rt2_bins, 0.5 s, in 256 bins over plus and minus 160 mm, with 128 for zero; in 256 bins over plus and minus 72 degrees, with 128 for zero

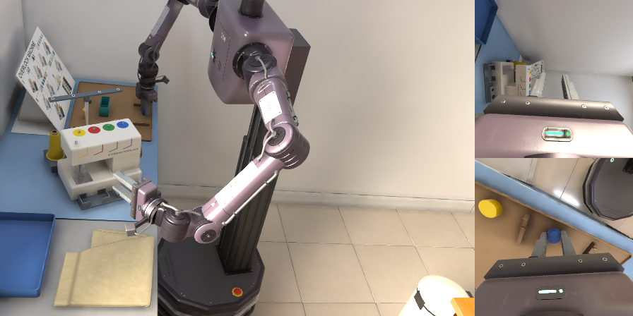R 264 -461 23, 0 0 -100, -35 94 0, 27. L 485 393 380, 56 -83 0, 0 -1 100, 32. Base. Camera 627 1388 1282, -33 -72 -61, -94 28 18

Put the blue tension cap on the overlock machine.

0 134 146 164 128 128 131 255 128 128 128 128 128 128 180 128 128 128
